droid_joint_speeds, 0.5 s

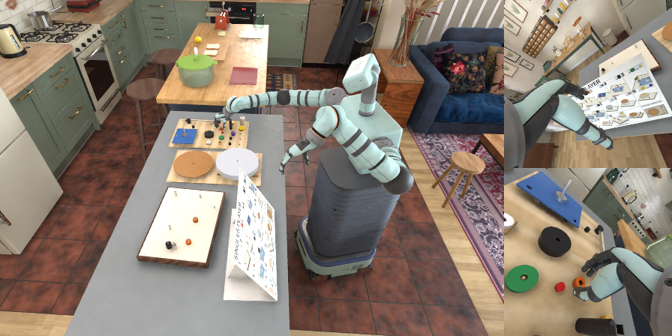R joints 65 56 -43 56 65 -79 77, 677 -462 31, 0 0 -100, 77 -63 0, 31, tips 13 17 105, 20 61 105, 5 61 105. L joints 114 89 -62 99 129 -118 87, 496 332 391, 0 0 -100, -98 -20 0, 81, tips 13 10 103, 18 -89 104, 3 -90 105. Torso joints 211. Base. Camera 794 1059 1089, -15 -72 -68, -98 19 1

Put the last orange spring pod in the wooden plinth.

[-0.02, -0.01, -0.01, -0.01, -0.02, 0.03, 0.00, 0.82, 0.000, 0.015, 0.000, 0.000, -0.018, 0.000, 0.000, -0.015, 0.000, 0.00, 0.00, 0.00, 0.00, 0.00, 0.00, 0.00, 0.00, 0.000, 0.000, 0.000, 0.000, 0.000, 0.000, 0.000, 0.000, 0.000, 0.000, 0.000, 0.000, 0.000]
